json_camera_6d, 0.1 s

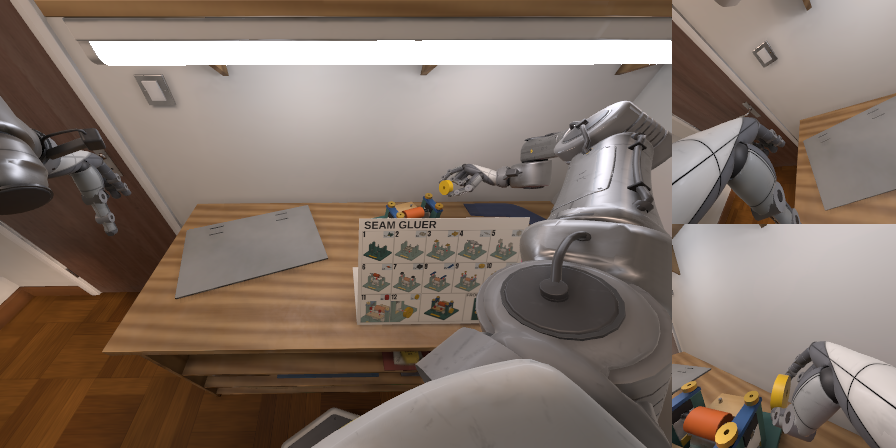R 399 -124 824, -68 54 50, -27 -81 52, 21, tips 16 31 132, 17 88 134, 7 49 68, -11 46 61. L -423 -32 449, 0 72 70, 50 60 -62, 104, tips 9 10 133, 25 -112 135, 6 -113 135, -11 -113 131. Base. Head -30 44. Camera 654, 0 -71 -70
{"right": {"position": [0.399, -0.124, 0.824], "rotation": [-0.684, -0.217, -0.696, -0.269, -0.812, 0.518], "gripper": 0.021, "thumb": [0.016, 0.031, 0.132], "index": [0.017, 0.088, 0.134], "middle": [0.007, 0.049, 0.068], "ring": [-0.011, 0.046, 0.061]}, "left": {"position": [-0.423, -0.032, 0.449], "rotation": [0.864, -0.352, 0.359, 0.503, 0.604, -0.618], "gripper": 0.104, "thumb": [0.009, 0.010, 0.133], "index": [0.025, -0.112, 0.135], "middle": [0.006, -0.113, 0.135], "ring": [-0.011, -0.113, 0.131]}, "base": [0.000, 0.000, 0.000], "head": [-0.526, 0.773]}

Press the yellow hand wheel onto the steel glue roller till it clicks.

{"right": {"position": [0.412, -0.086, 0.843], "rotation": [-0.713, -0.199, -0.672, -0.305, -0.775, 0.553], "gripper": 0.006, "thumb": [0.014, 0.072, 0.112], "index": [0.025, 0.022, 0.102], "middle": [0.007, 0.049, 0.068], "ring": [-0.011, 0.046, 0.061]}, "left": {"position": [-0.423, -0.032, 0.449], "rotation": [0.864, -0.352, 0.359, 0.503, 0.604, -0.619], "gripper": 0.104, "thumb": [0.009, 0.010, 0.133], "index": [0.025, -0.112, 0.135], "middle": [0.006, -0.113, 0.135], "ring": [-0.011, -0.113, 0.131]}, "base": [0.000, 0.000, 0.000], "head": [-0.527, 0.773]}
